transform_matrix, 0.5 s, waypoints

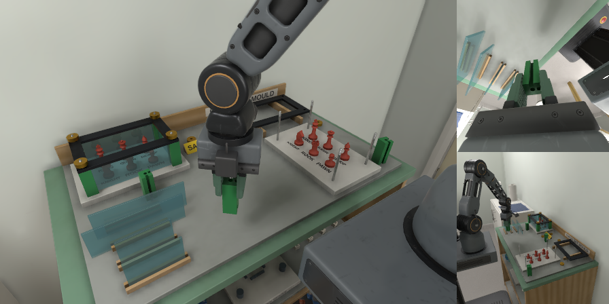R 332 224 155, 0 1 -100, -65 -76 -1, 25. Base. Camera 11 418 495, 70 -41 -58, -52 -85 -1
matrix: 0.758 -0.652 0.002 0.332 -0.652 -0.758 0.010 0.224 -0.005 -0.009 -1.000 0.155; gripper: 0.025
base: 0.000 0.000 0.000

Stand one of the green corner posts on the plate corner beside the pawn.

matrix: 0.966 -0.258 0.004 0.333 -0.258 -0.966 0.008 0.046 0.002 -0.009 -1.000 0.198; gripper: 0.001
